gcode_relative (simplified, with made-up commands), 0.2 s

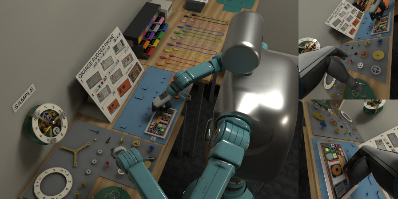R 403 -92 32, 2 1 -100, 81 58 2, 0, tips 21 43 81, 18 44 123, 6 43 75. L 421 302 149, 0 0 -100, -77 64 0, 96, tips 15 12 123, 21 -106 124, 4 -106 125. Base. Camera 88 891 1253, 24 -64 -73, -94 -34 -1

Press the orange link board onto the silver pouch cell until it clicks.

T1 G91 G1 X-0.2 Y0.1 Z15.0
T1 M100 (index) -0.2 1.4 0.4
